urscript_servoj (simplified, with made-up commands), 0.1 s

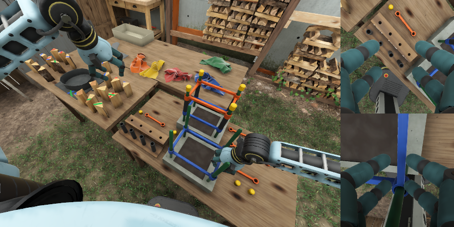R joints 70 62 -103 129 -119 63 3, 337 -162 215, 6 17 -98, -34 -93 -18, 16, tips 19 -15 131, 19 17 130, -19 17 130, -19 -15 131. L joints 91 70 -66 118 -96 98 -18, 475 299 520, 38 4 -93, 43 -89 14, 40, tips 18 28 131, 19 -28 131, -19 -28 131, -19 28 131. Torso joints 815. Base. Camera 127 15 797, 59 12 -80, 20 -98 0
right: servoj([1.2134, 1.0826, -1.7931, 2.2568, -2.0685, 1.1008, 0.0478])
right: rq_move(218)
right: set_thumb([0.019, -0.015, 0.131])
right: set_index([0.019, 0.017, 0.130])
right: set_middle([-0.019, 0.017, 0.130])
right: set_ring([-0.019, -0.015, 0.131])
left: servoj([1.5829, 1.2289, -1.1469, 2.0508, -1.6770, 1.7148, -0.3210])
left: rq_move(164)
left: set_thumb([0.018, 0.028, 0.131])
left: set_index([0.019, -0.028, 0.131])
left: set_middle([-0.019, -0.028, 0.131])
left: set_ring([-0.019, 0.028, 0.131])
set_torso([0.815])
set_base([0.000, 0.000, 0.0000])

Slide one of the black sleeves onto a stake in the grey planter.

right: servoj([1.3247, 1.1440, -1.6944, 2.3673, -1.8984, 1.2300, 0.0344])
right: rq_move(196)
right: set_thumb([0.019, -0.021, 0.130])
right: set_index([0.019, 0.020, 0.130])
right: set_middle([-0.019, 0.020, 0.131])
right: set_ring([-0.019, -0.020, 0.131])
left: servoj([1.4517, 1.2674, -1.1988, 2.0362, -1.6619, 1.6068, -0.2056])
left: rq_move(163)
set_base([0.000, 0.000, 0.0001])
